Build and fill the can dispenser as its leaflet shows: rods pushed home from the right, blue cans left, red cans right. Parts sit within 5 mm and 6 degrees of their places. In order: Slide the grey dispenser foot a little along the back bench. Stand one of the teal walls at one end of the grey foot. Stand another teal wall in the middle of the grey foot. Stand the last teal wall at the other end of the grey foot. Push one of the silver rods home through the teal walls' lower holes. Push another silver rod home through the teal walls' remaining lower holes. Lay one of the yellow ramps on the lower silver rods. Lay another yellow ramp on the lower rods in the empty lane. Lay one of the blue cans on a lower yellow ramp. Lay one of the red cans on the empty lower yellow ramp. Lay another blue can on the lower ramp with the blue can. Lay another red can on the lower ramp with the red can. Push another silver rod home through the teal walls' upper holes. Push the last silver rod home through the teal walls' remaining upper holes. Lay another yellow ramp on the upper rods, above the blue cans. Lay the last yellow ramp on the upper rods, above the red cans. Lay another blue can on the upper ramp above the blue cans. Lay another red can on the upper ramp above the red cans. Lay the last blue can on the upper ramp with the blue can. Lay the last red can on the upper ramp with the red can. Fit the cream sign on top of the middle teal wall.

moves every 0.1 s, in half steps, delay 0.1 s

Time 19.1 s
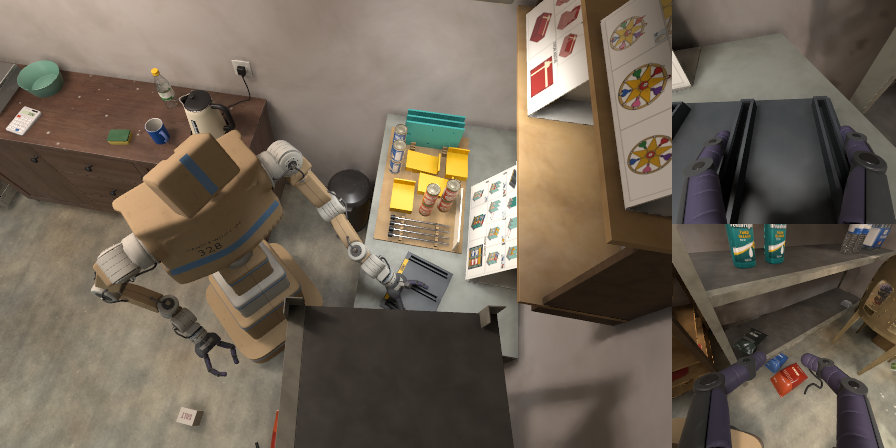C564 R398878294562552441434494425040t500471646i500528647e304823353 L568864349571557460451500413119t500568646i500433647e488825428

Lt500497502i500507502
Lt500483505i500528505
Lt500469505i500549502
Lt500464503i500554498
Lt500462501i500555496
L496498504500504500500
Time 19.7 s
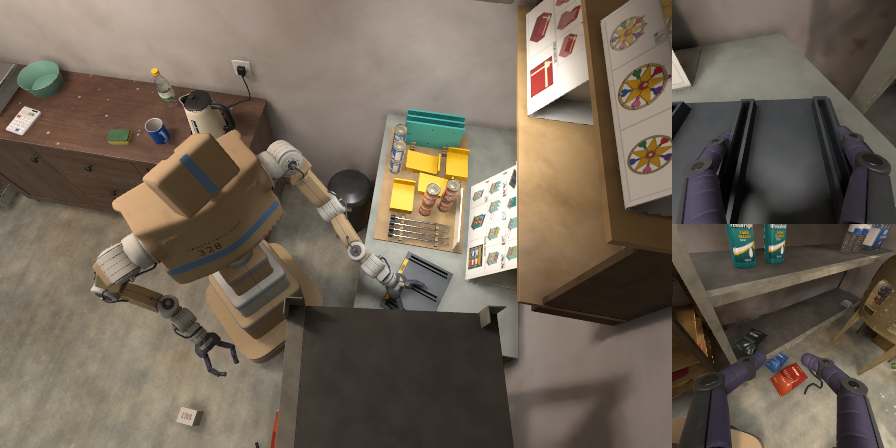C564 R398878294562552441434494425040t500471646i500528647e304823353 L568864349571557460451500413115t500567647i500435647e488825428

L487498507500510500500
L479498512500516500500i500556496
L470498514502522501500
L467498517502526501500
L465498516500526500500e501502547
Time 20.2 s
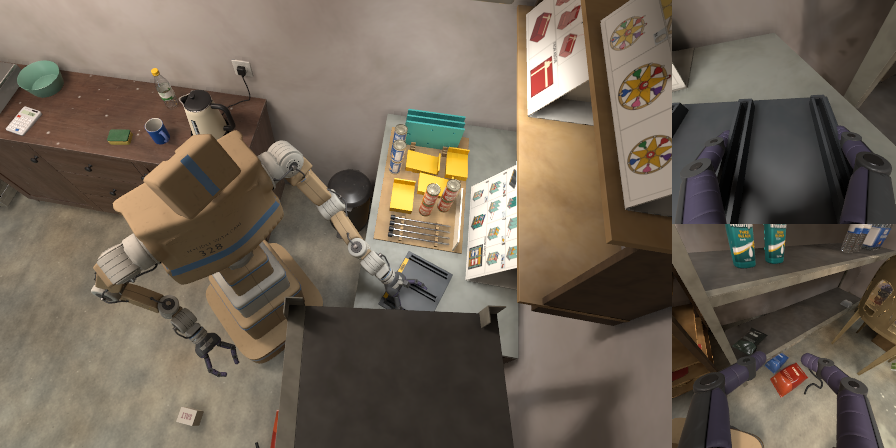C564 R398878294562552441434494425040t500471646i500528647e304823353 L566864350568558455445500416114t500565647i500434647e487826432

L466498514500526500500
L466498514500526500500
L466498514500526500500
L464498513503528499500
L464498513503528499500t500467501
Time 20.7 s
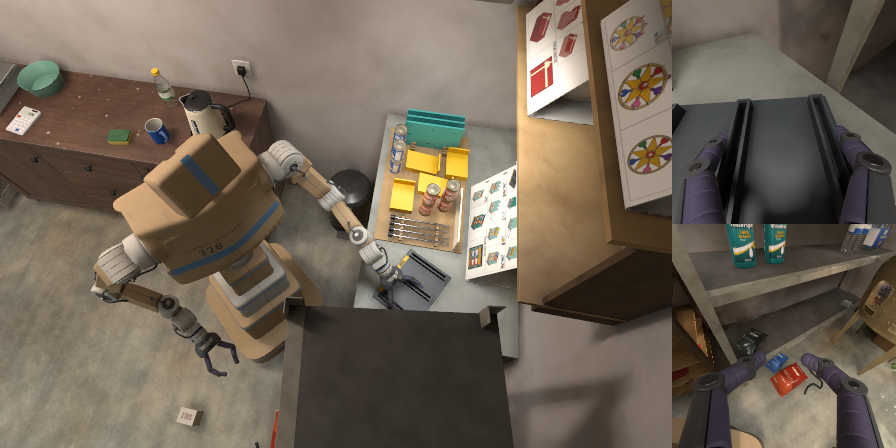C564 R398878294562552441434494425040t500471646i500528647e304823353 L560864352560557444432499427114t500564647i500433647e487826442

L466498514500528500500
L466498514500526500500
L469498513501524498500
L476498508503518499500
L482498504
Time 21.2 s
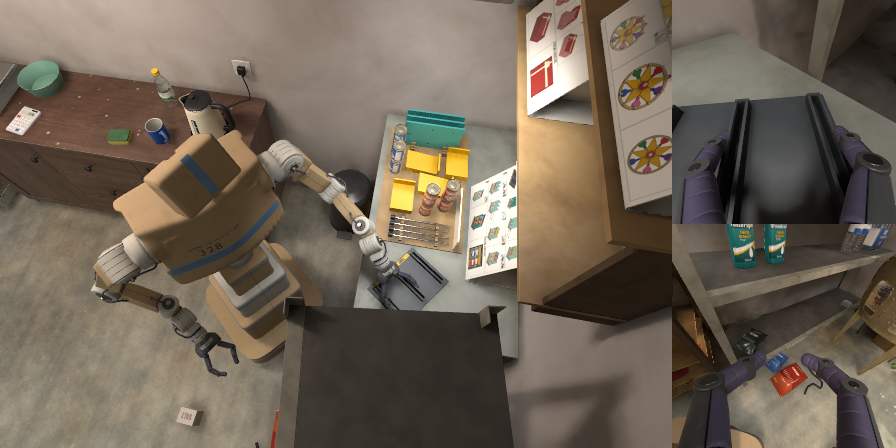C564 R398878294562552441434494425040t500471646i500528647e304823353 L554863355550557435421499438115t500563647i500432646e487825449

L486498502500510500500
hold
L487498503501508498500
L486498502501510498500
L481498502500516500500
